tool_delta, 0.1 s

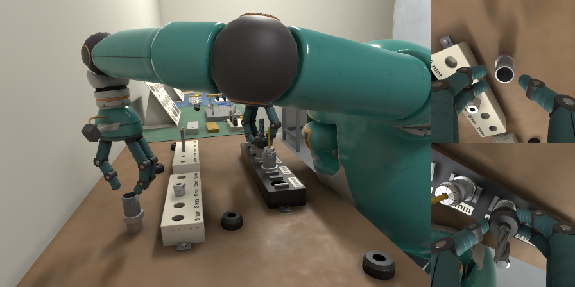R 108 211 765, 2 100 -2, -59 3 81, 33, tips 0 -25 146, 12 24 146, -12 25 146. L -182 213 524, 1 100 -1, -94 1 33, 41, tips 0 29 146, 12 -29 147, -12 -28 147. Base. Camera 1175, -2 27 96, 100 7 0

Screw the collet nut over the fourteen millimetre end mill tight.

R500501500500502554485t500515495i500488496m500487496 L500500500500500500499t500500500i500500500m500500500 B500500500
